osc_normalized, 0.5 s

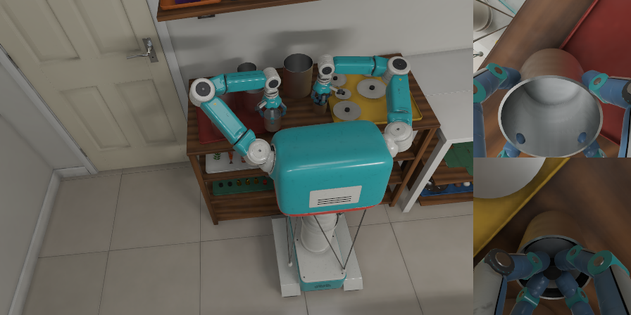R 433 -63 68, 3 1 -100, 1 100 1, 12, tips 0 -12 122, 12 0 122, 0 13 122, -13 0 122. L 338 181 109, -1 0 -100, 8 100 0, 71, tips 0 40 122, 42 0 123, 0 -44 123, -43 0 123. Base. Camera -740 289 1267, 60 5 -80, -6 -99 -11

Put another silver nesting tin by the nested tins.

[0.000, 0.003, 0.003, 0.000, 0.000, 0.000, 0.69, 0.000, -0.032, 0.010, 0.036, 0.000, 0.010, 0.000, 0.034, 0.010, -0.037, 0.000, 0.010, 0.000, 0.000, 0.000, 0.000, 0.000, 0.000, 0.11, 0.000, 0.006, 0.007, -0.002, -0.006, -0.002, 0.000, 0.000, 0.000, 0.003, -0.006, 0.003, 0.000, 0.000, 0.000]
